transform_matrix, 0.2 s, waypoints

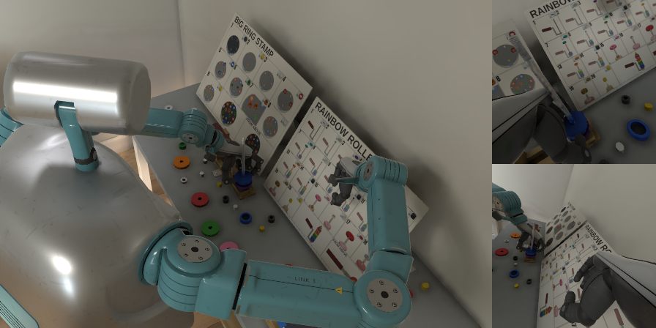R 520 -230 1003, -18 26 -95, 82 57 0, 12, tips 17 28 106, 17 67 107, 6 43 74. L 521 45 844, -11 -29 -95, -94 34 0, 30, tips 16 -17 107, 16 -78 108, 6 -45 63. Base. Camera -254 -628 1975, 53 45 -72, 66 -75 1
right matrix: -0.546 0.818 -0.178 0.520 0.777 0.575 0.257 -0.230 0.313 0.002 -0.950 1.003; gripper: 0.012; thumb: 0.017 0.028 0.106; index: 0.017 0.067 0.107; middle: 0.006 0.043 0.074
left matrix: -0.327 -0.939 -0.106 0.521 -0.894 0.343 -0.289 0.045 0.308 0.000 -0.951 0.844; gripper: 0.030; thumb: 0.016 -0.017 0.107; index: 0.016 -0.078 0.108; middle: 0.006 -0.045 0.063
base: 0.000 0.000 0.000

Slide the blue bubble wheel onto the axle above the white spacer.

right matrix: -0.546 0.818 -0.178 0.520 0.777 0.575 0.257 -0.230 0.313 0.002 -0.950 1.002; gripper: 0.011; index: 0.017 0.066 0.107
left matrix: -0.324 -0.939 -0.113 0.521 -0.892 0.343 -0.294 0.045 0.315 0.005 -0.949 0.844; gripper: 0.033; thumb: 0.016 -0.014 0.108; index: 0.016 -0.079 0.108
